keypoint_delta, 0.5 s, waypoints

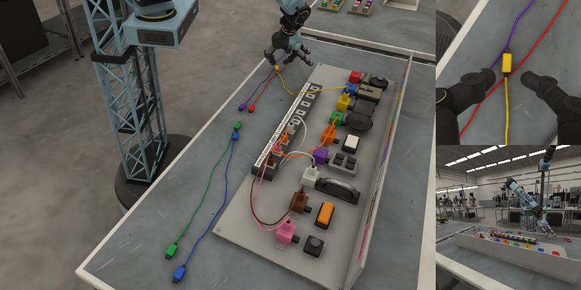R 266 708 1266, -2 93 37, 100 0 7, 31, tips 0 -28 176, 30 125 157, 0 26 178, -30 124 157. Base. Camera 773, 0 69 72, 100 0 0

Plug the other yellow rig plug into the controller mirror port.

R500534512492499499501501500t500501500i500500500m500500500r500500500 B500500500
